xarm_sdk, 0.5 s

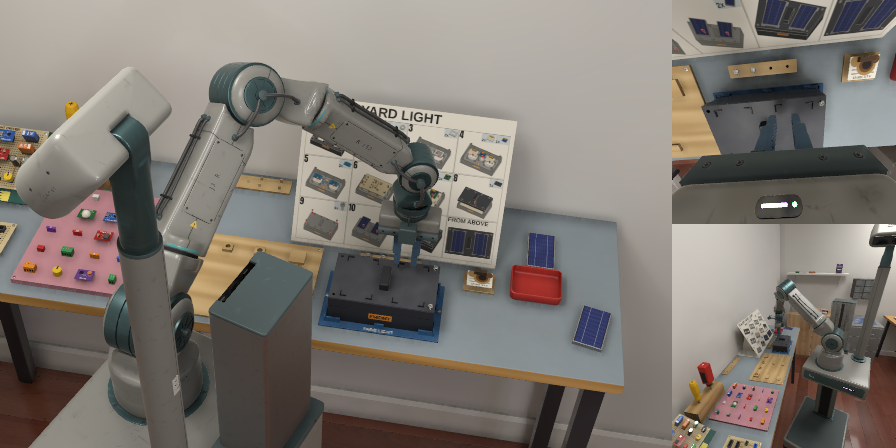R -164 -487 94, 0 0 -100, -95 -31 0, 21. Base. Camera -643 791 1453, 32 -65 -69, -88 -47 3
arm.set_servo_cartesian([-163.8, -486.7, 94.1, -179.8, 0.1, -72.1])
arm.set_gripper_position(163)
base.move(0.0, 0.0, 0.0)

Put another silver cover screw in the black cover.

arm.set_servo_cartesian([-97.7, -537.5, 61.8, -179.8, 0.2, -72.1])
